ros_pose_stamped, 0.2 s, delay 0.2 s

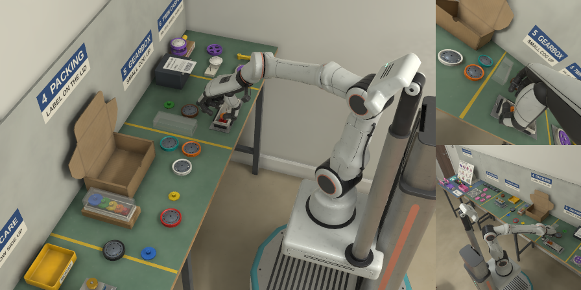R 518 -149 58, 5 0 -100, 100 -1 5, 19, tips 24 38 155, 24 95 156, 9 62 105, -14 58 93, -30 56 85. Base. Camera 44 1178 1380, 23 -65 -72, -94 -33 -1
pose: {position: {x: 0.5183, y: -0.1492, z: 0.0584}, orientation: {x: 0.709, y: 0.705, z: 0.017, w: 0.015}}
gripper: {position: 0.0194}
thumb: {thumb_x: 0.0240, thumb_y: 0.0379, thumb_z: 0.1546}
index: {index_x: 0.0243, index_y: 0.0951, index_z: 0.1564}
middle: {middle_x: 0.0092, middle_y: 0.0621, middle_z: 0.1055}
ring: {ring_x: -0.0144, ring_y: 0.0576, ring_z: 0.0934}
little: {little_x: -0.0302, little_y: 0.0558, little_z: 0.0847}
base: {forward: 0.0000, left: 0.0000, turn_left: 0.000}

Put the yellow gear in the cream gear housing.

pose: {position: {x: 0.5284, y: -0.0452, z: 0.0603}, orientation: {x: 0.708, y: 0.705, z: 0.019, w: 0.014}}
gripper: {position: 0.0212}
thumb: {thumb_x: 0.0241, thumb_y: 0.0364, thumb_z: 0.1540}
index: {index_x: 0.0243, index_y: 0.0964, index_z: 0.1563}
middle: {middle_x: 0.0092, middle_y: 0.0618, middle_z: 0.1050}
ring: {ring_x: -0.0145, ring_y: 0.0576, ring_z: 0.0932}
little: {little_x: -0.0299, little_y: 0.0559, little_z: 0.0842}
base: {forward: -0.0001, left: 0.0001, turn_left: 0.000}
